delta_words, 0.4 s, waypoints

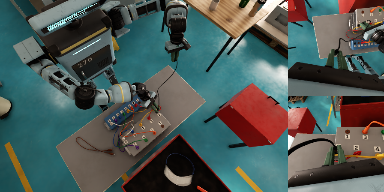R 102 974 312, 58 70 -42, -57 -2 -82, 12. L 193 751 556, 9 97 -24, -94 0 -34, 11. Base. Camera 1149, 1 92 39, 100 -2 0

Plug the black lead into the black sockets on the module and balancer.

R left 1 down 11 away 4 tipnear 1 tipright 1 close 11 L left 10 up 28 near 13 tipnear 6 ccw 2 tipright 3 close 11 B500500500
